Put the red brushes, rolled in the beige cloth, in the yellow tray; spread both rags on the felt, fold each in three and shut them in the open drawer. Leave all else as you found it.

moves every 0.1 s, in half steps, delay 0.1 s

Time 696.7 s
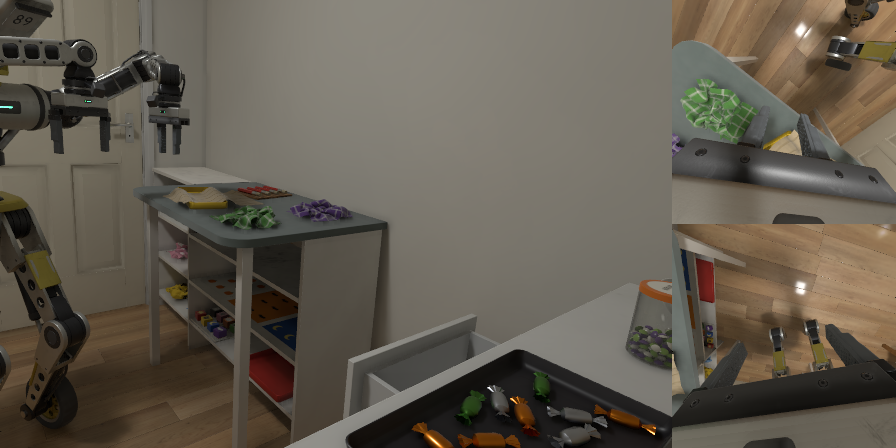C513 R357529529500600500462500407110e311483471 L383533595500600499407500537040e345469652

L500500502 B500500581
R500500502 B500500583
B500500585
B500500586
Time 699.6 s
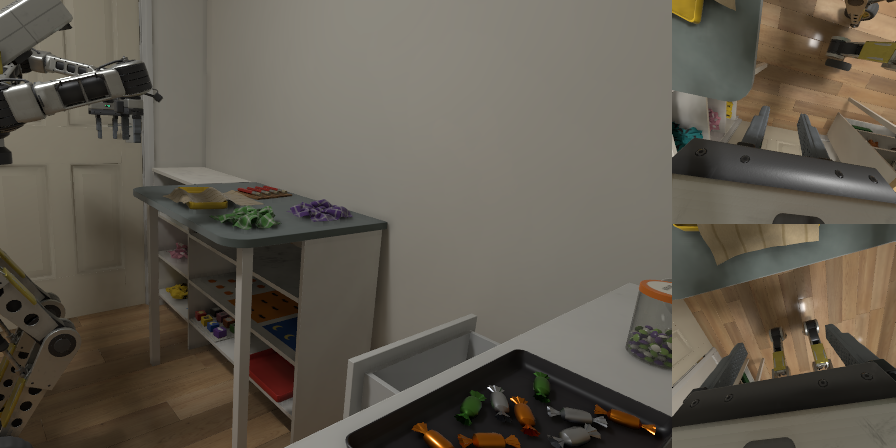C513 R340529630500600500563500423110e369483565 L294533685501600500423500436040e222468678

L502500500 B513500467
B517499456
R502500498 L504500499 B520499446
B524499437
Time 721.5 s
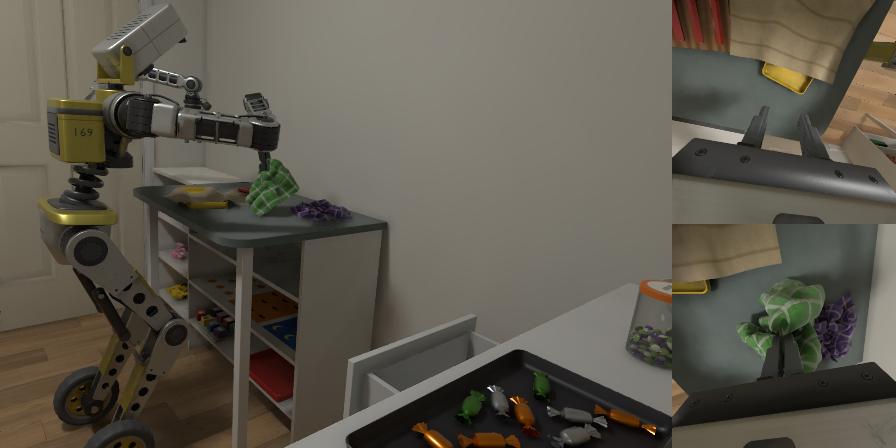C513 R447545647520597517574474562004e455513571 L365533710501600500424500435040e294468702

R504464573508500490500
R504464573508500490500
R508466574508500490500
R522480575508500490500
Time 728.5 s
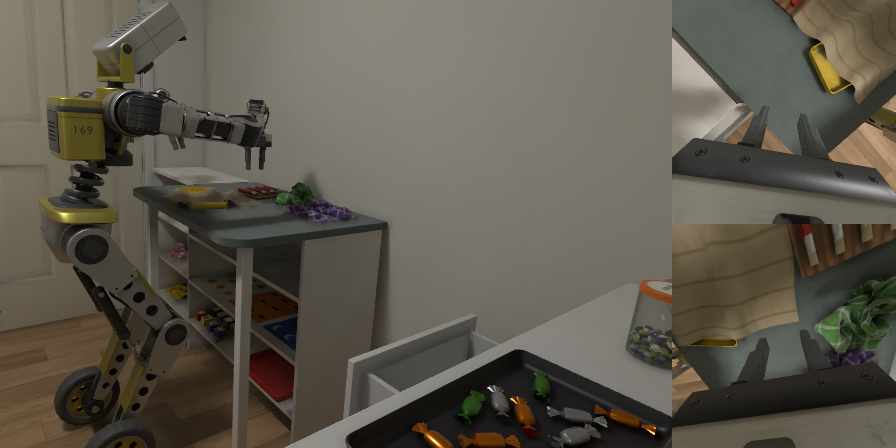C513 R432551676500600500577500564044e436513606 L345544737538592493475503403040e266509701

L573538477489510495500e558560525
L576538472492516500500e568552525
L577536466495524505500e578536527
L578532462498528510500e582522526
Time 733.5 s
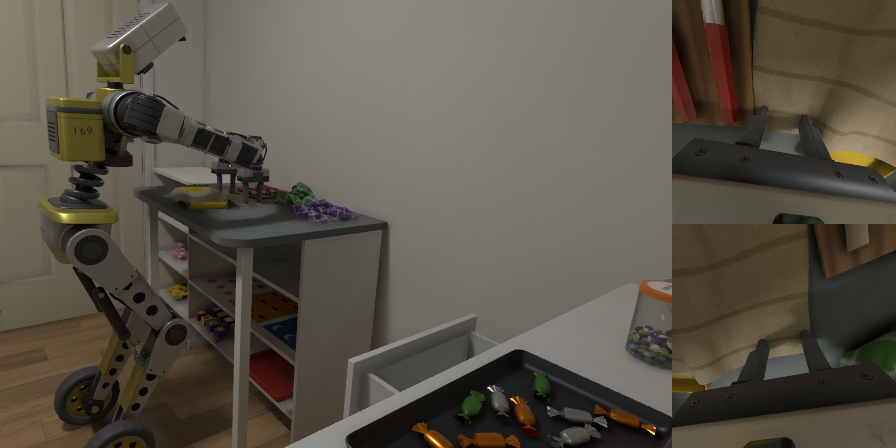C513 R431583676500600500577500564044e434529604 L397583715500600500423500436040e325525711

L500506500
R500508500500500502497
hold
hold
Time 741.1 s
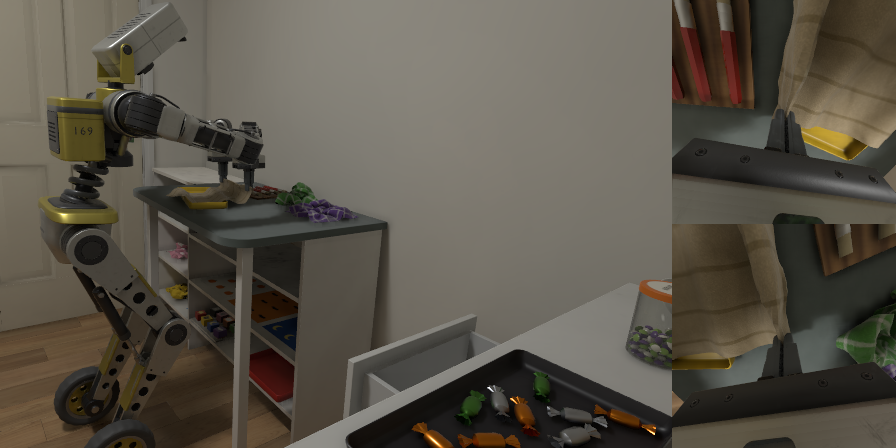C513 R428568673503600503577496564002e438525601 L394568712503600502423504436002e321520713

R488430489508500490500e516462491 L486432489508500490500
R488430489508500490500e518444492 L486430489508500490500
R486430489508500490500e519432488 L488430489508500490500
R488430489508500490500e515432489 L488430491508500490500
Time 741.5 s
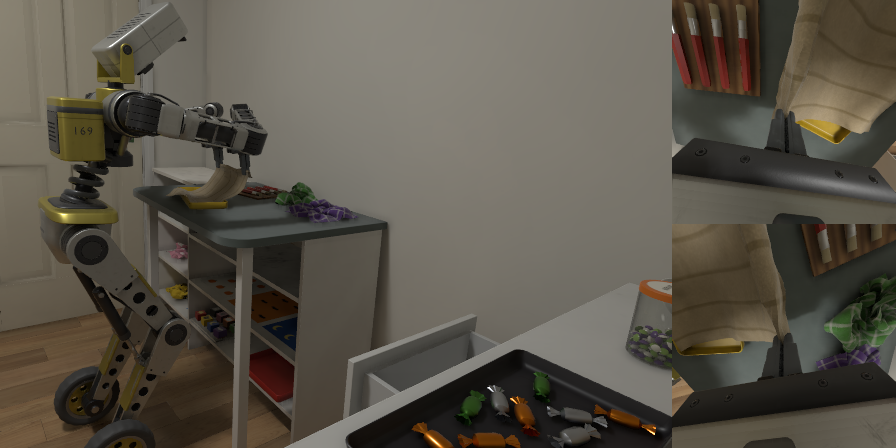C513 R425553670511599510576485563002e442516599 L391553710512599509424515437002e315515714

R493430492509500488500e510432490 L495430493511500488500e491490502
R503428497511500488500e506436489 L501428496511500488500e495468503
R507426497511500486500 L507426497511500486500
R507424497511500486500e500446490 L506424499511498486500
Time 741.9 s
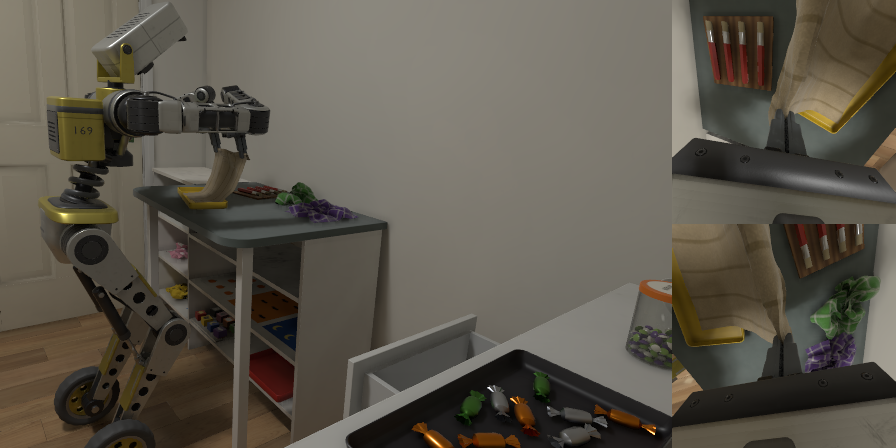C513 R424538669520597517574474562002e444502597 L390538708520597516426526438002e313510715

R507424497511500486500e500436484 L506424499511500486500
R507424497511500486500 L507424497513500487500
R507424497512500484500e492446488 L507426497513500487500
R511428494511500486500e495442478 L511428496511500486500e501456496
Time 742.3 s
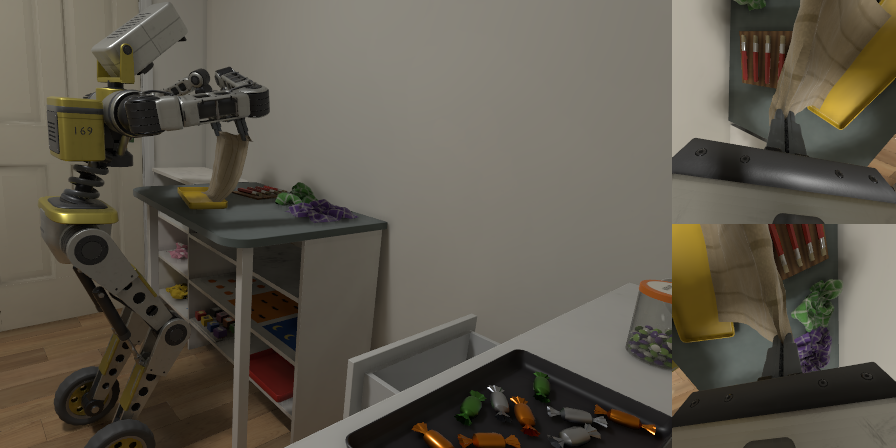C513 R425521668530592525571461559002e444490594 L392521708530592525429539441002e314503715

R535442479509500488500e507456459 L533440481509500488500e524454493
R561456464506500491500e523480444 L559456464508500492500e556460488
R575466455506500493500e528496437 L575466455506500493500e567456482
R576470453506500493500e527500432 L577470456506500493500e566456478
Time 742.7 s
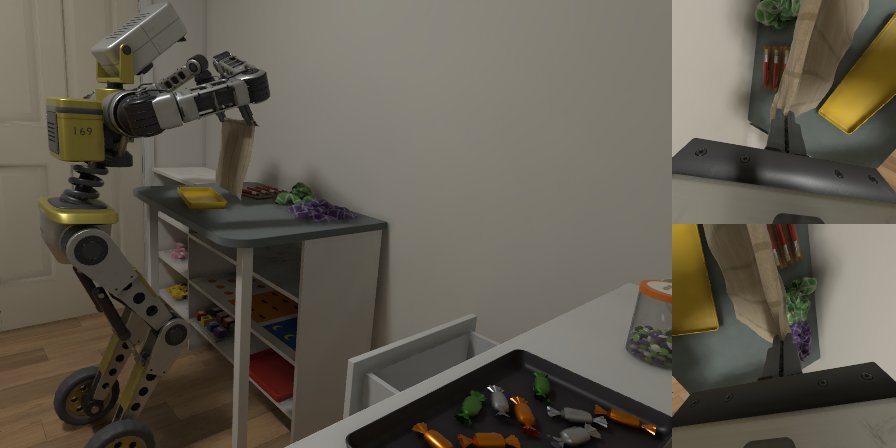C513 R432509664538587531567451556002e445481587 L398508704538587531433549444002e320494713

R568482450 L568482450e569470474
R565496445 L563498444e570482472
R564506440 L564506442
R562508440 L562506440
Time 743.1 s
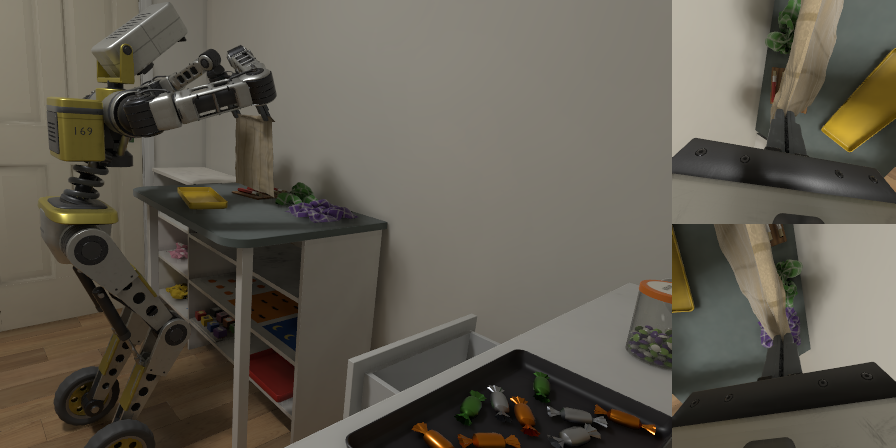C513 R447505654540585534565448555002e451482572 L414505693540585533435552445002e335487708

R563506438 L560506440
R562506440 L562506440
R562506440 L562506440500500498500
R562506440 L562506440
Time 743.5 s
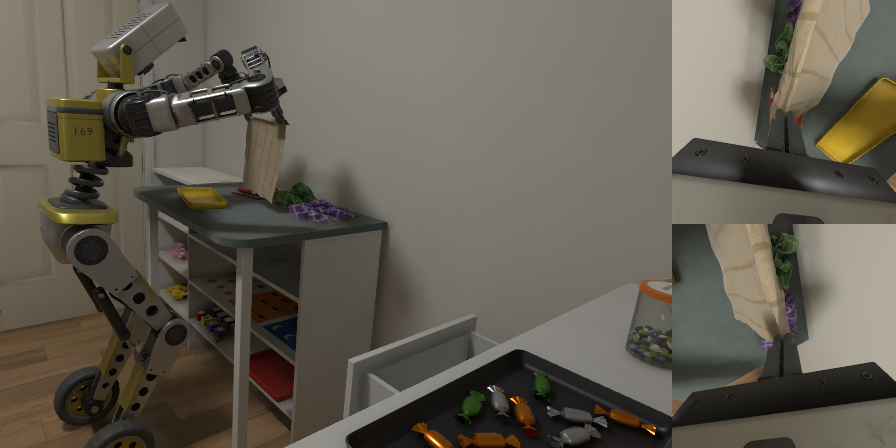C513 R461506641540585534565448555002e454487558 L427506680540585533435552445002e349485700

R560506440e498514434 L562506442
R562506440 L562506442
R562506440 L562506440
R558506443 L558506443
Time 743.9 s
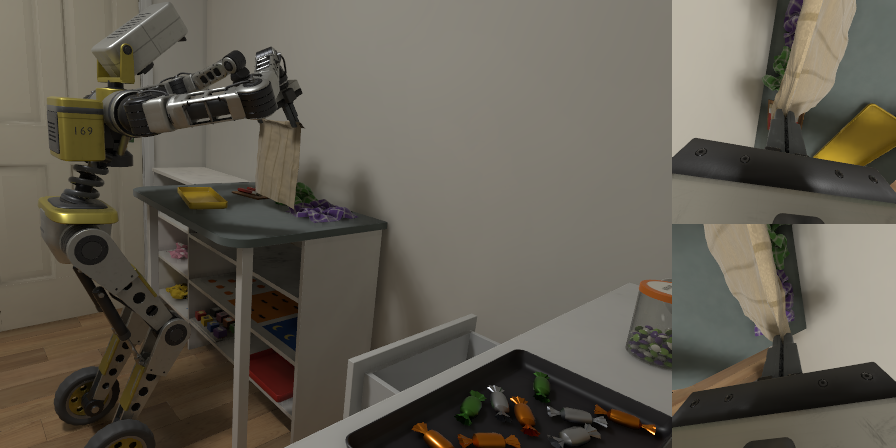C513 R474507628540585534565448555002e454491544 L440507668541585534435553445002e362484688

R536502465 L536504465
R513500488
hold
hold
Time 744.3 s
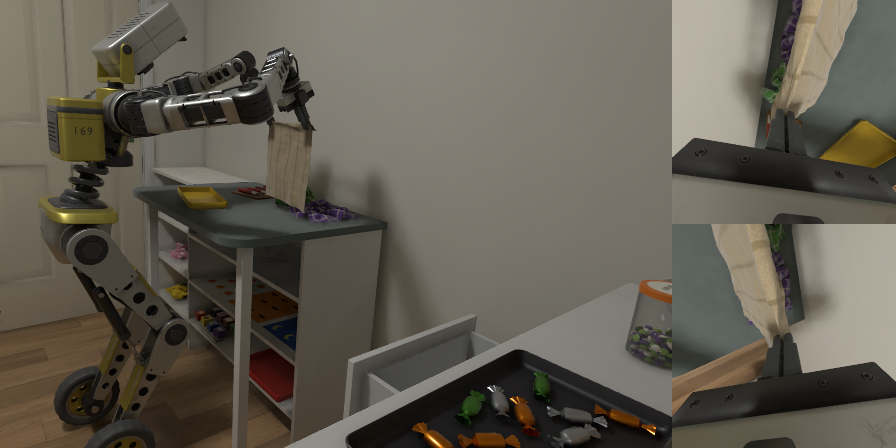C513 R482508620540585534565448555002e453493538 L449508660541585534435553445002e369483679

hold
hold
hold
hold
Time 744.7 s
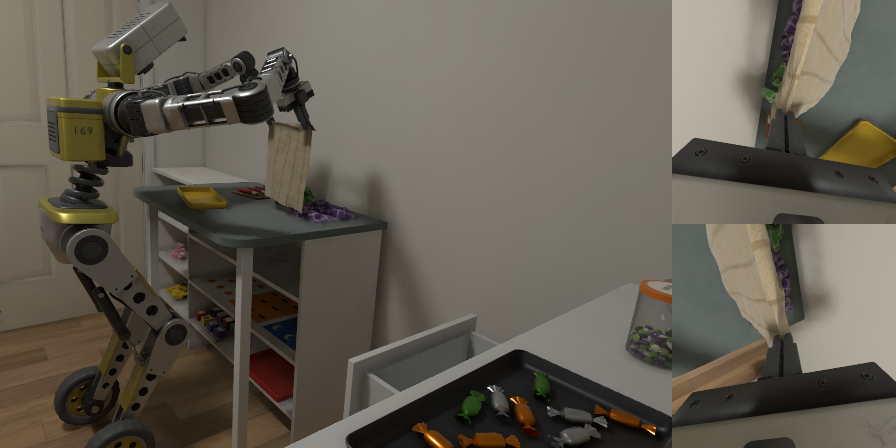C513 R482508620540585533565448555002e453493538 L448508660541585533435553445002e369484680

L500500500
hold
hold
hold
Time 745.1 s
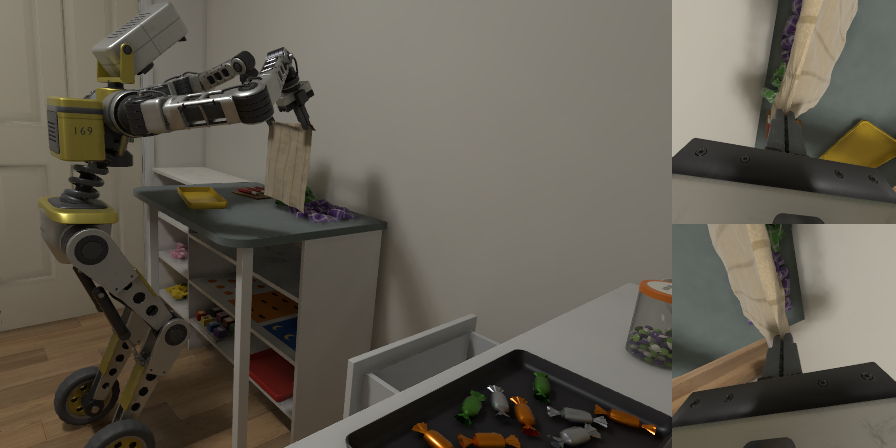C513 R482508620540585533565448555002e453493538 L448508660541585533435553445002e369484680

hold
hold
hold
hold
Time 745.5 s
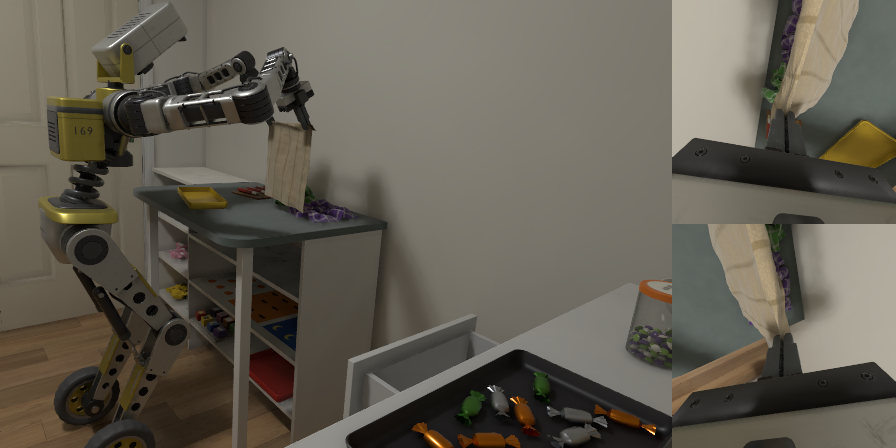C513 R482508620540585533565448555002e453493538 L448508660541585533435553445002e369484680

hold
R500504498 L500504500
R495518495497500503500 L497520495497500505500
R488534491494500507500 L490536490494500509500e502510502
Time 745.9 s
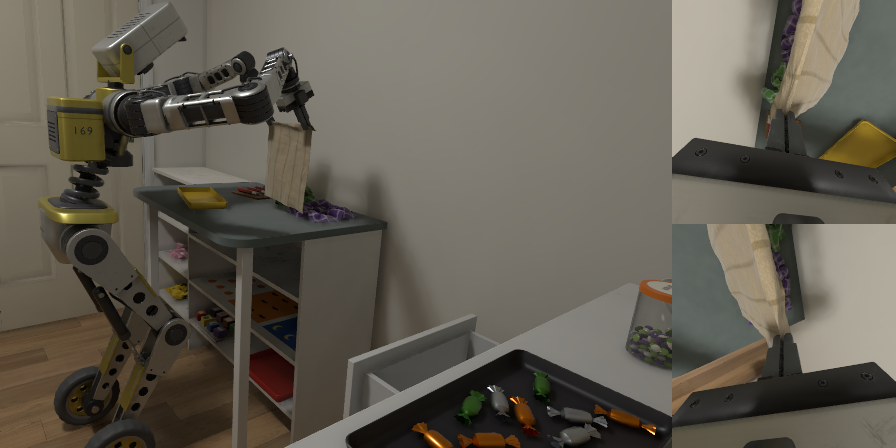C513 R482509620540585533565448555002e453493538 L448508660541585533435553445002e369484680

R477540483494500507500 L480540481494500509500
R469534475495500505500 L469534475494500507500
R465530472495500505500 L465530472497500505500
R465532472494500507500 L465532472494500507500
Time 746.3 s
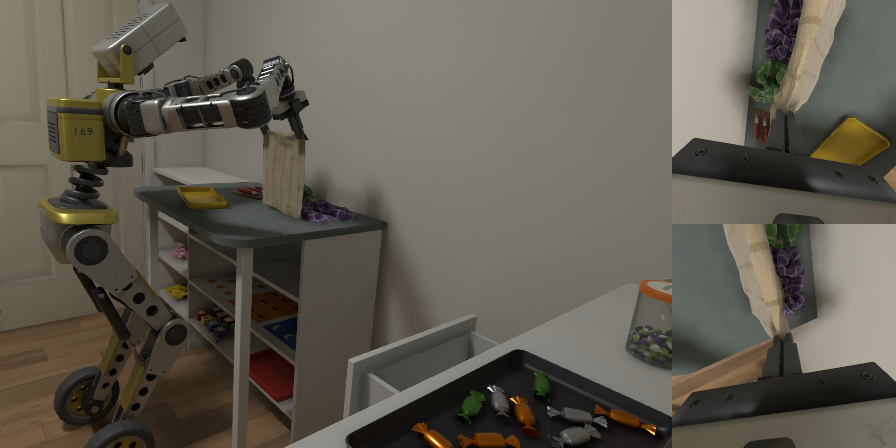C513 R476516616536588530568453557002e452496534 L443516656535589530432546443002e369487681

R460544467494500511500 L458544466492500510500
R453554461491500514500e488512462 L452554459489500512500
R448558458488500516500e487510466 L450558456489500514500e495512511
R450558458487500513500e486512468 L450558458488500516500e496504507
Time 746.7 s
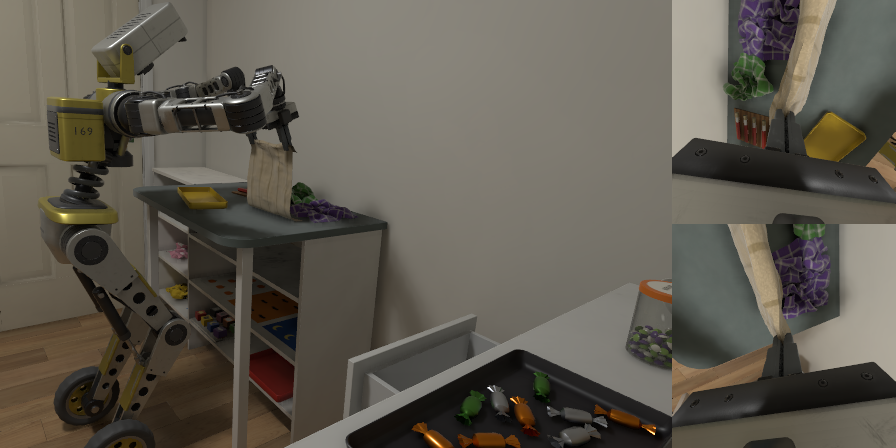C513 R467526608529593524571462559002e450499528 L434526648529593524429538441002e368492684

R450558458487500513500 L450558458488500516500
R450558458488500516500 L450558458488500516500
R453560461489500514500 L453560461489500514500
R457562464489500512500 L457560464489500512500
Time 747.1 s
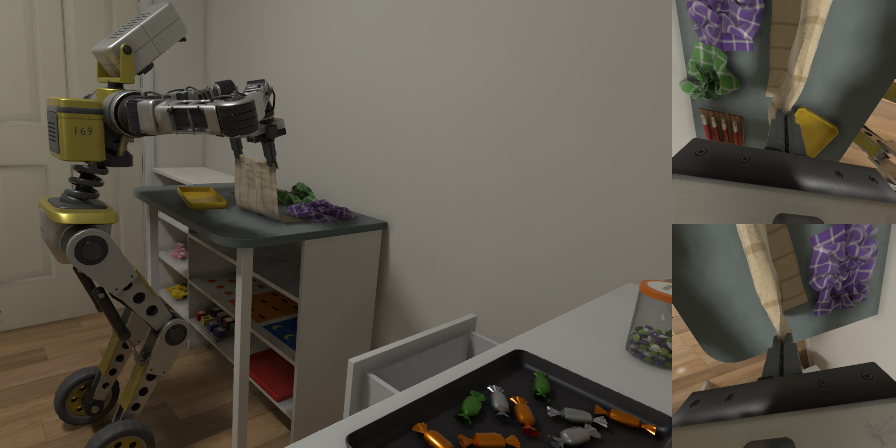C513 R457539599519597516574475562002e448502521 L424539639519597516426525438002e368495685

R458562466492500510500 L458560466492500510500
R460560467492500510500 L460560469492500510500
R460560467492500510500 L460562467492500510500
R460562467492500510500 L460562467492500510500
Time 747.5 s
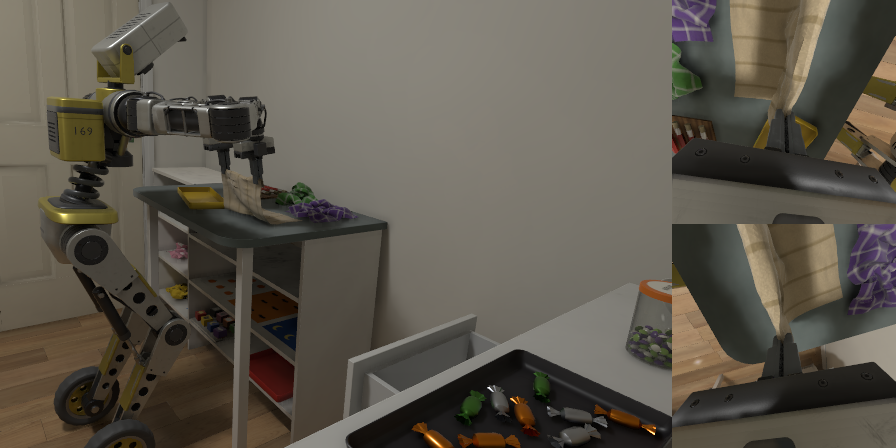C513 R448552592512599509576485563002e445505516 L415552632511599510424515437002e369504686

R460560467492500510500 L458560466492500510500
R460562467492500510500 L458562466492500510500
R460566469494500509500 L460568467492500508500
R460572469494500507500 L462572467494500507500e500540492
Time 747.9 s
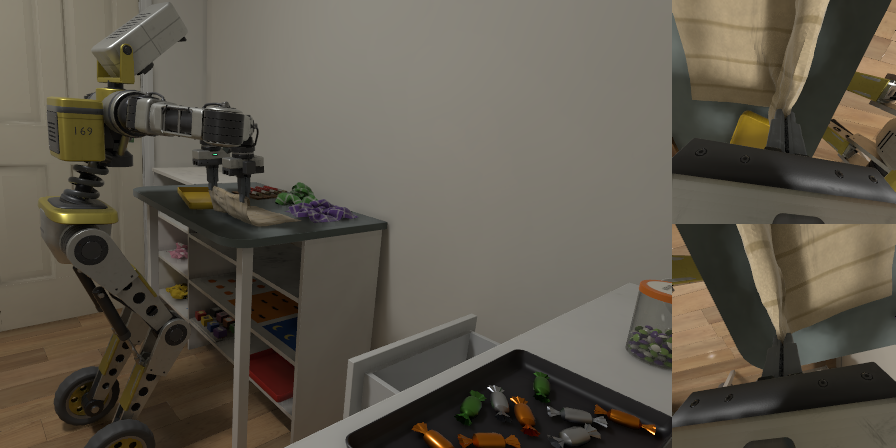C513 R439565585504600503577494564002e442508512 L406565624504600504423505436002e369513685

R462574467495500505500 L462574469495500505500e497538493
R466570470497500505500 L463570471495500505500
R478544481 L478544481
R491516494
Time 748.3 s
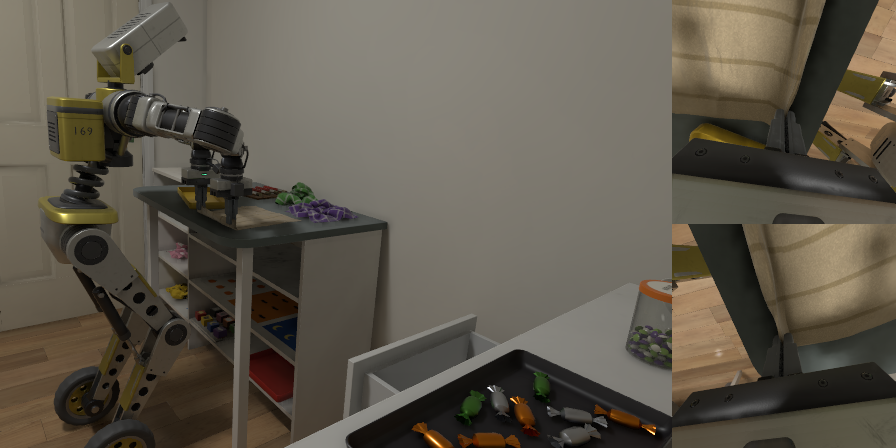C513 R431580579500600501577500564002e439510508 L398580618500600500423500436002e368522684

R500504500 L500502500
hold
hold
R502476500498500500500 L502476502
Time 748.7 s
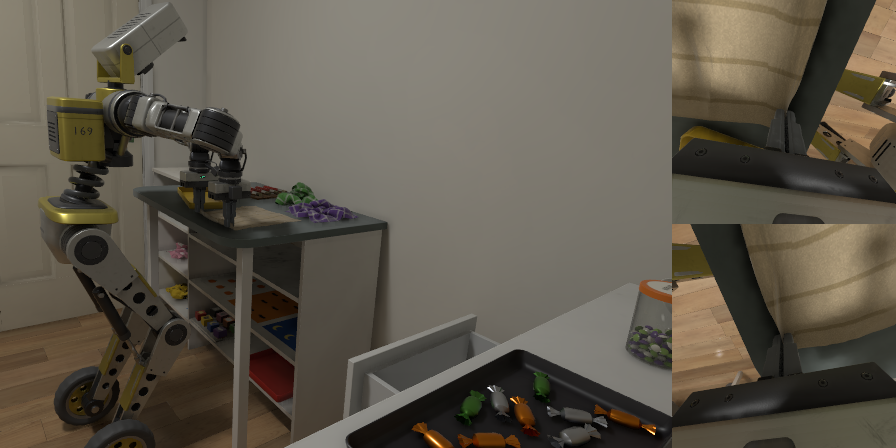C513 R431581578500600501577499564002e439510508 L398581618500600500423500436002e368523683

R502452500 L502452502
R502440500 L502442502
R502446500500500502540 L502448502500500500540
R502466500500500502540 L502468502500500500540
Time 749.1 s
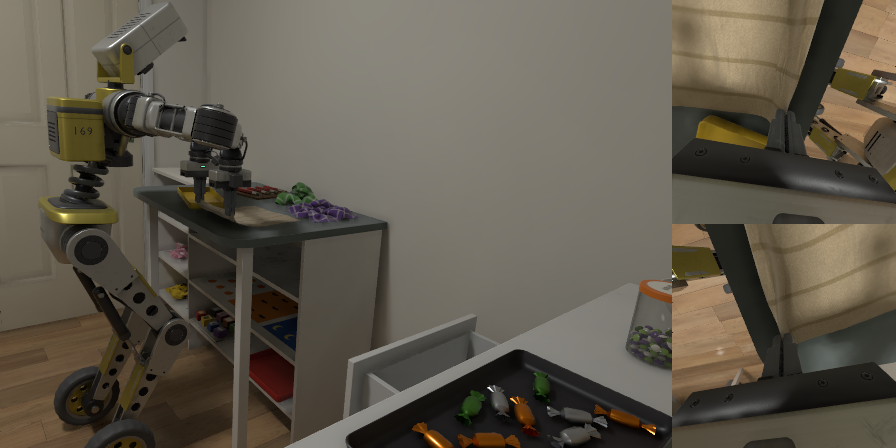C513 R431571578500600500577500564002e438508507 L398571618500600500423500436002e369519684

R500488500500500500540 L500488500500500500540
R500500500500500500512 L500498500500500500512
R502498500 L500496500
R505476505 L505476503
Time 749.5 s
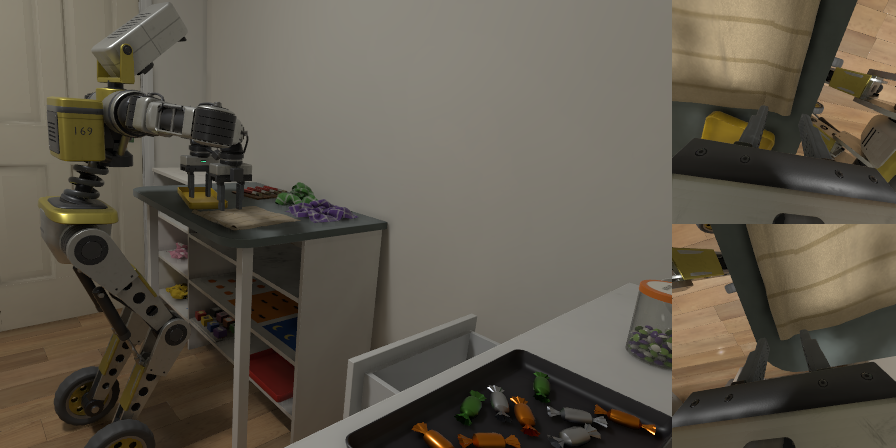C513 R432569578500600500577500564044e438508507 L398568618500600500423500436044e369517684

R508452508 L509452506
R510440508 L510440508
R512440511 L510440510
R519446516 L519446516
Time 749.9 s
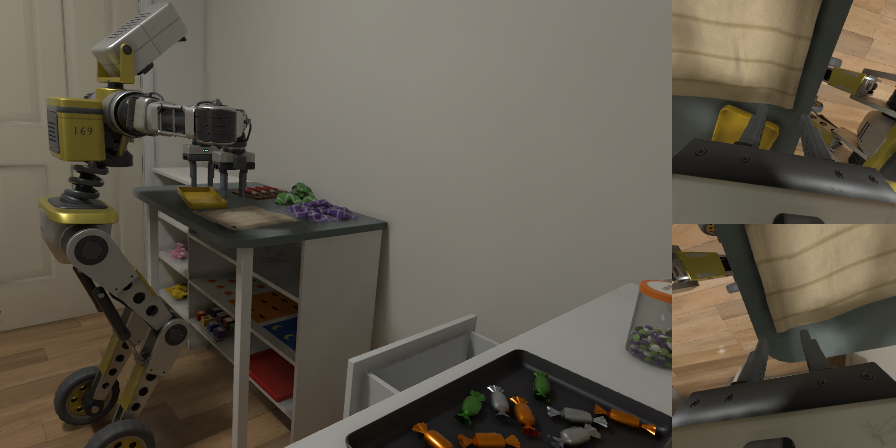C513 R434558580500600500577500564044e439507508 L400558620500600500423500436044e369513684

R527452524e522486529 L530452523e502484502
R533454528 L533454528
R533454528 L533454528
R533454528 L533454528e495432503
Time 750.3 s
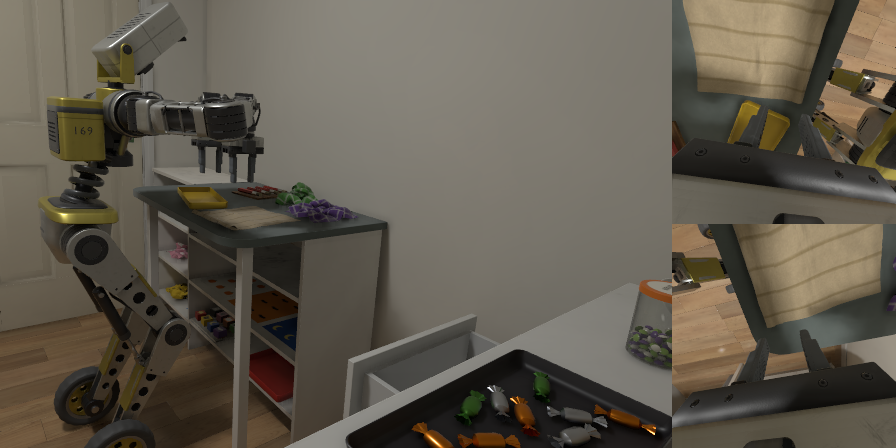C513 R439548585500600500577500564044e443504513 L406548625500600500423500436044e369508685

R531456525 L531456525
R519472515 L519472516
R507492506
L500500500
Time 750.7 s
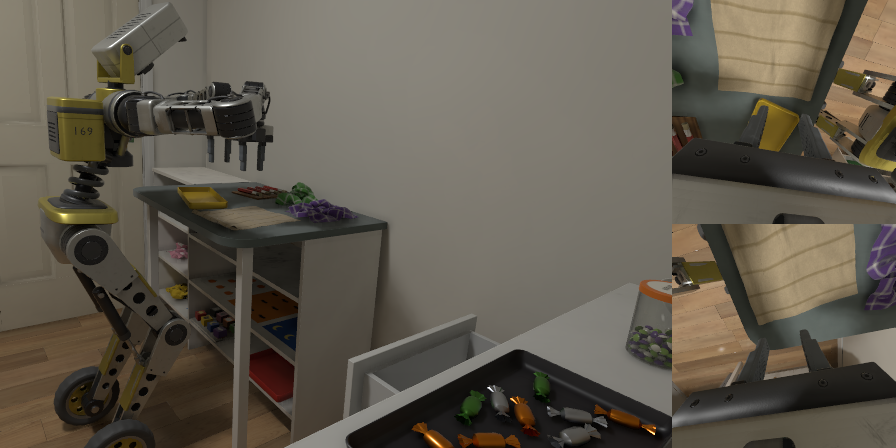C513 R444540589500600500577500564044e446502519 L411541629500600500423500436044e368498686

hold
R500500500
hold
B500500496
B501500484
B503500468
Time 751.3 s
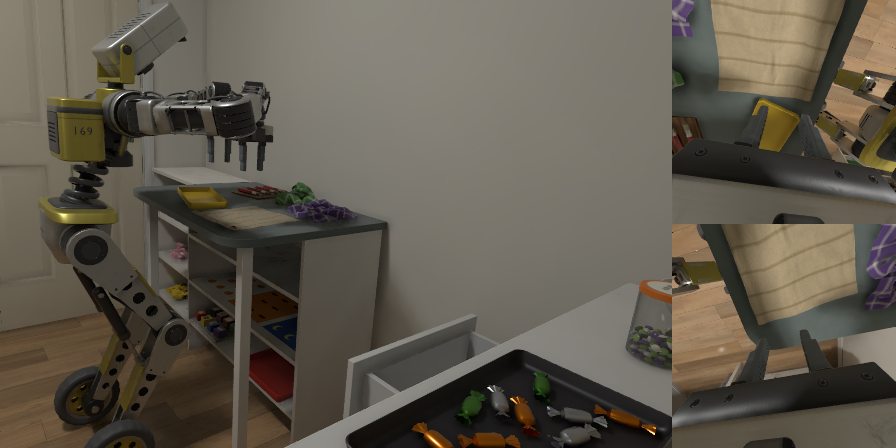C513 R444541588500600500577500563044e446502519 L411541628500600500423500436044e369498686

R500500498 L502500498 B505500452
L502500498 B506500441
R500500498 B506500434
B507499431
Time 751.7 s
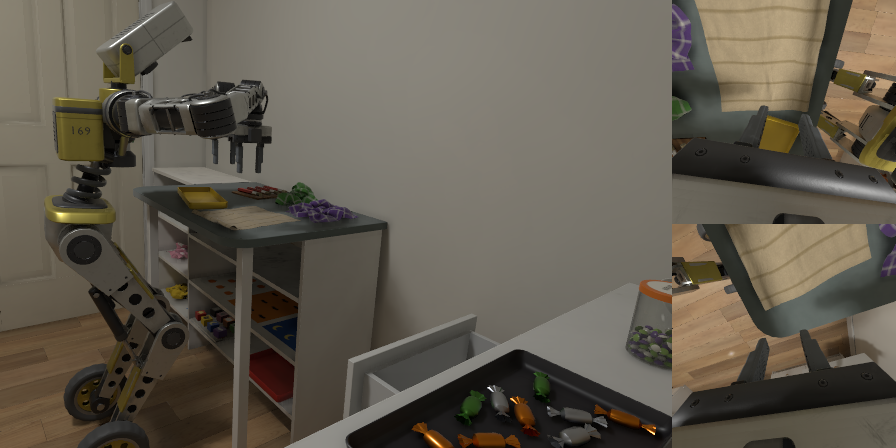C513 R445541574500600500586500551044e437502506 L418541618500600500414500449044e382498682

B507499433
B506500440
B504500452
B503500467
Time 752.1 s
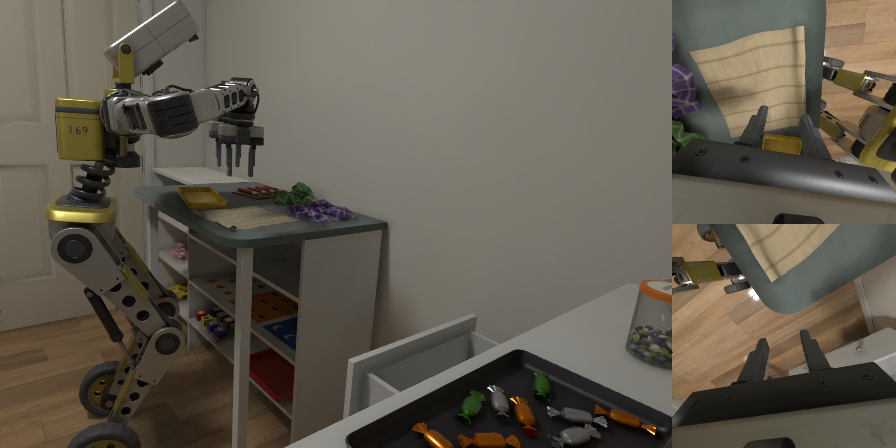C513 R442541556500600500593500536044e421502489 L424541605500600500407500464044e401498672

B502500483
hold
R499500504 L500500502
R500500502
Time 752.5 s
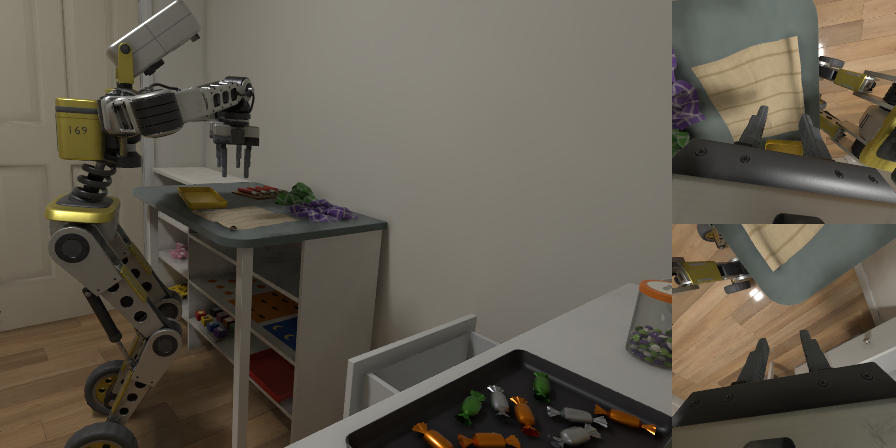C513 R441541550500600500595500530044e415502485 L425541600500600500405500470044e407498668

hold
hold
hold
L500504535500494500500
L499508567500490500500
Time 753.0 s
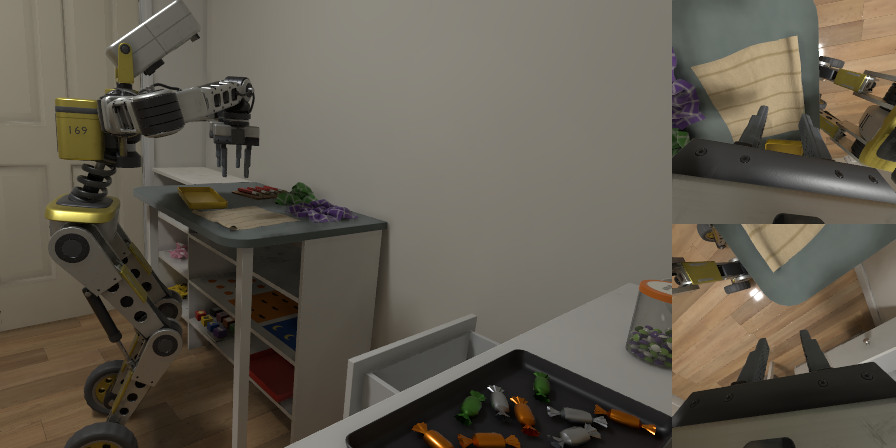C513 R441541551500600500595500530044e416502485 L425541600500600500405500470044e407498669

L500510584500488500500
L500512584500488500497
L498512584500486500500
L498510584500486500500
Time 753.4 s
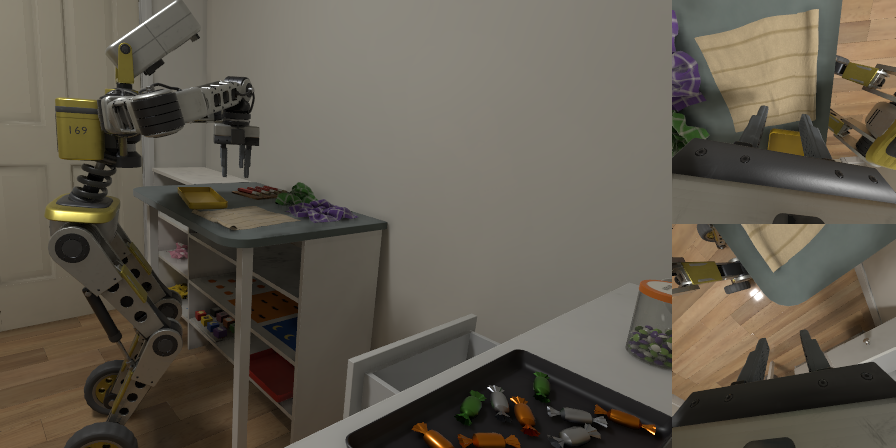C513 R441541551500600500595500530044e416502485 L425543616500600499407500462041e402501683

L498510582502488500500
L500510582502488502500
L500510582500488502500
L500510582500488500497e449500554
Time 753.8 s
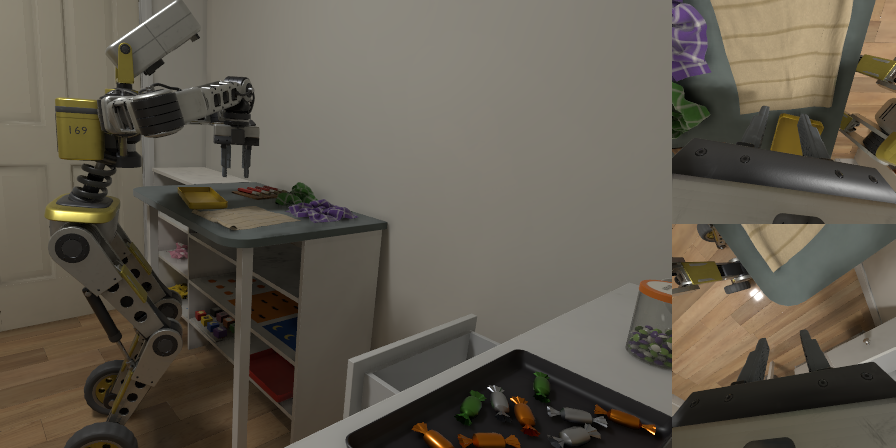C513 R441541551500600500595500530044e416502485 L425545633500600500412500453041e393504697

L500510582500488500500e448498550
L500510582502486500500e446504548
L498512582502486500500
L498512582502488500500
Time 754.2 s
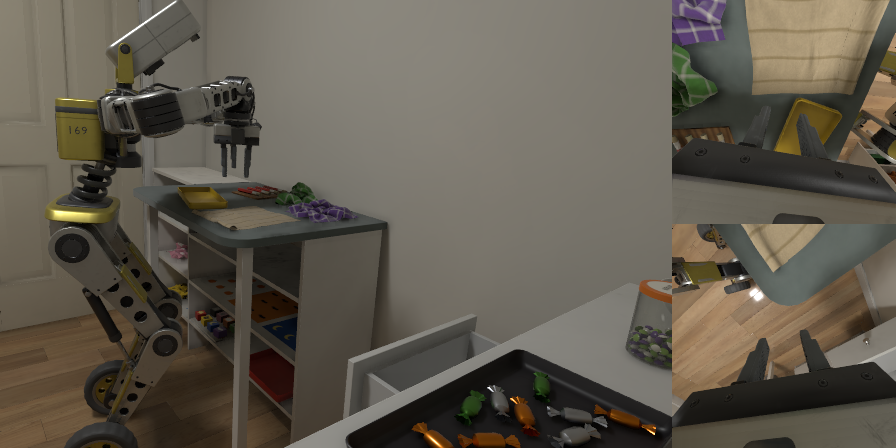C513 R441540551500600500595500530044e416502485 L424547651500600499416500445038e382505708

L500510582500488500500
L500510584500488500497
L500510584500486500500
L498512582500488500500
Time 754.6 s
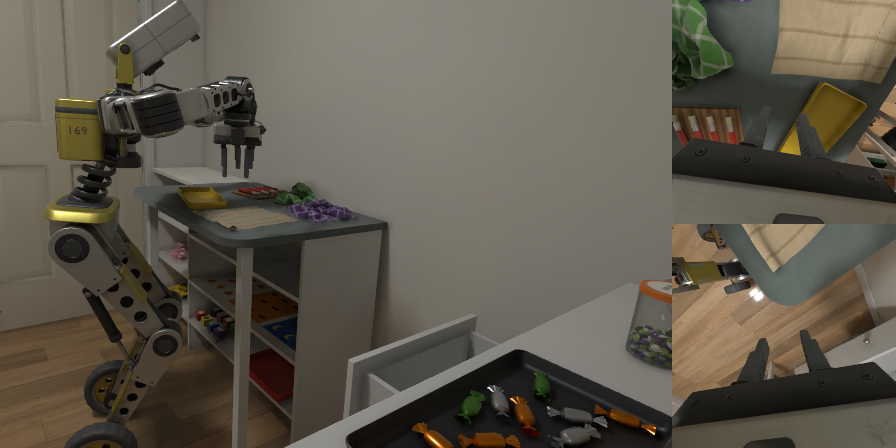C513 R441541551500600500595500530044e416503485 L424549669500600500422500438035e370507715

L495516577500490500500
L494522572502492500500
L492526572502494500500
L492526572500494500500
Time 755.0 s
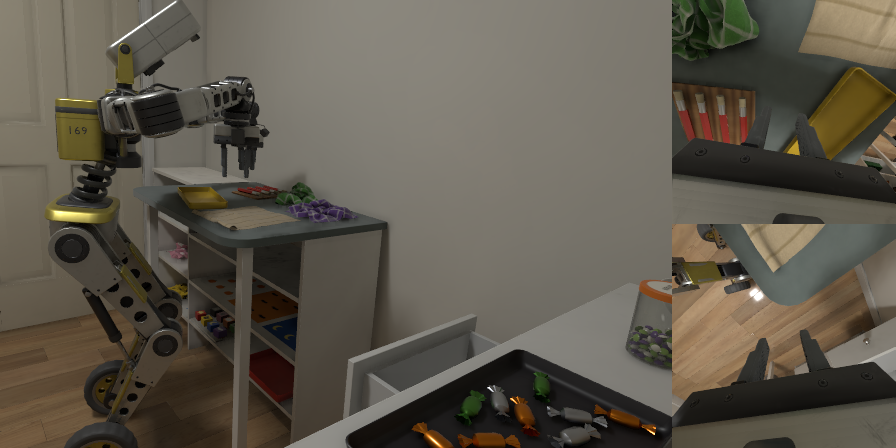C513 R440541551500600500595500530044e416503485 L423553685500600499427499432035e361508720

L492526572500494498500
L492526572500494498500e467496509
L490524572500494500500e468500507
L490524572500494500500e476504505
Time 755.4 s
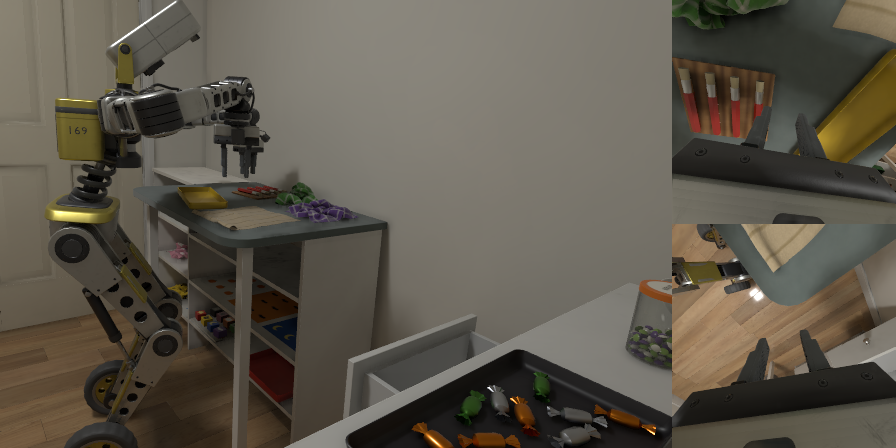C513 R440541551500600500595500530044e416503485 L421559701500600500430500429035e353509722

L491526570502494500500e481502504
L494524566502494500500
L497514542
L497506516
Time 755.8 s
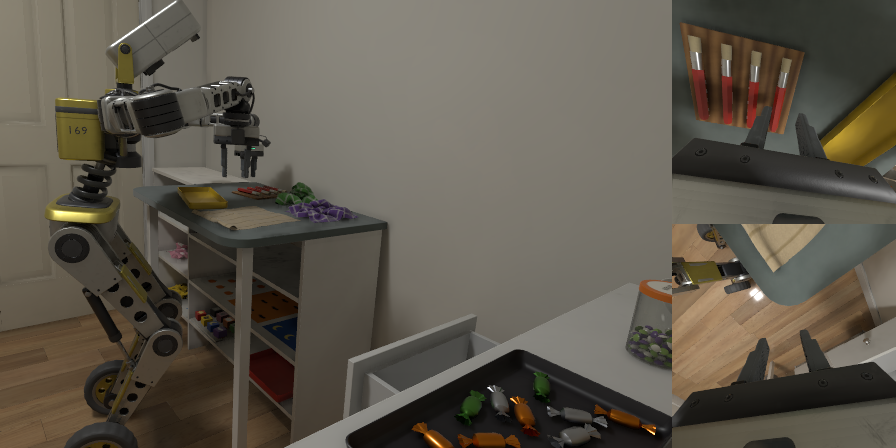C513 R440541551500600500595500530044e416502485 L420564716500600500433500426035e348510723

hold
hold
L502522498
L503542497
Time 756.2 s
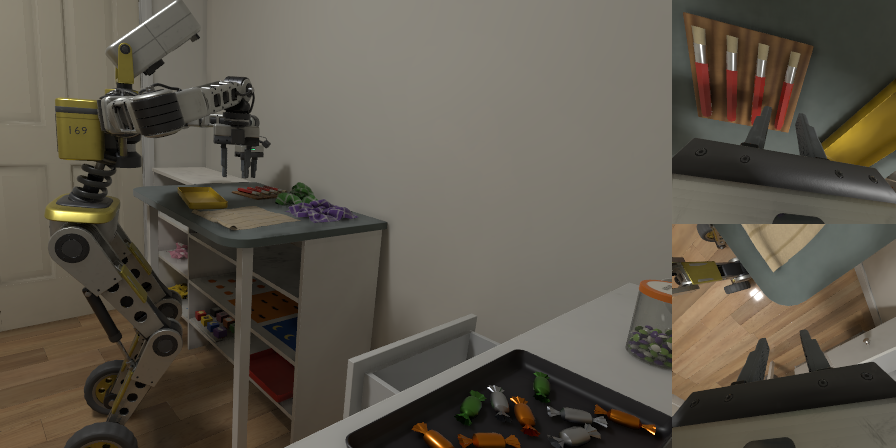C513 R441541551500600500595500530044e416502485 L419565718500600500433500425035e347510723

L503554495
L503550495
L501540496
L500528498
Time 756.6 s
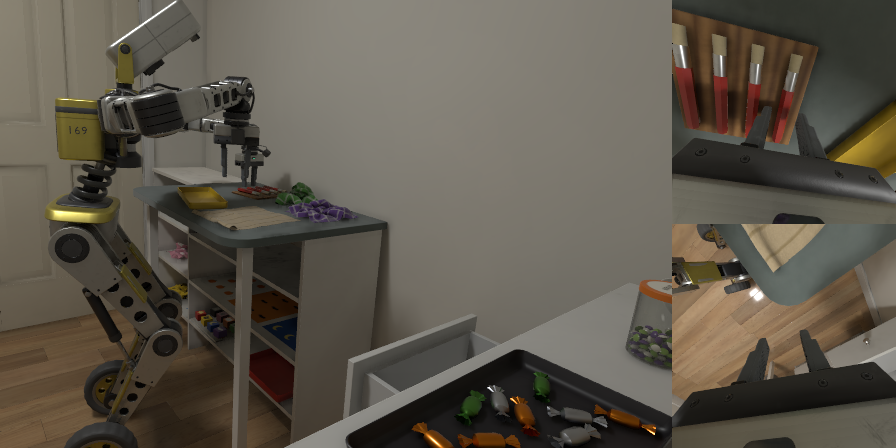C513 R441541551500600500595500530044e416502485 L420574717500600500433500425035e348513723

L500524500500500498500
L500522500
L500514500
hold
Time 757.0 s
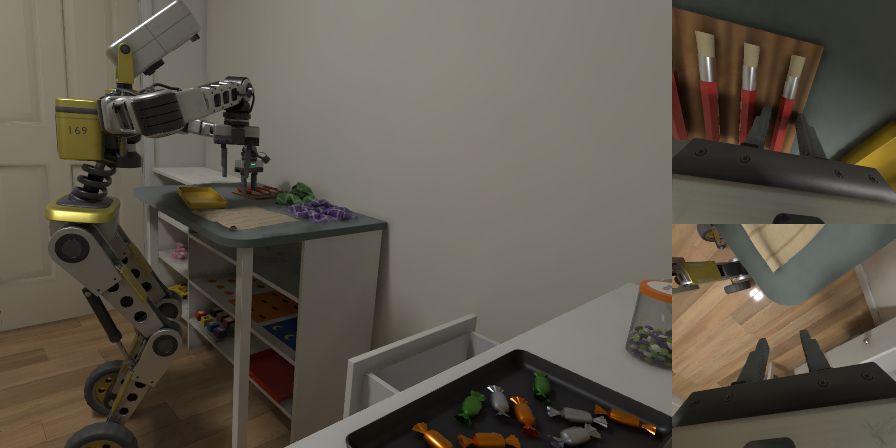C513 R441541551500600500595500530044e416502485 L420580717500600500433500425035e348515722

hold
L500500500500500500475
hold
hold
